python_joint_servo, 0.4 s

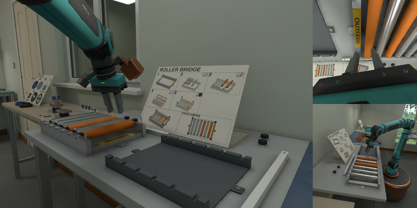R joints -23 -10 110 -9 63 29, 587 192 117, 32 -1 -95, 5 100 1, 33. Camera 14 -207 248, 91 39 -16, 39 -92 -1
arm.servo_j([-0.403, -0.169, 1.914, -0.151, 1.104, 0.502])
arm.gripper.move(0.033)

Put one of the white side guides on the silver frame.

arm.servo_j([-0.251, -0.146, 1.857, 0.026, 1.077, -0.046])
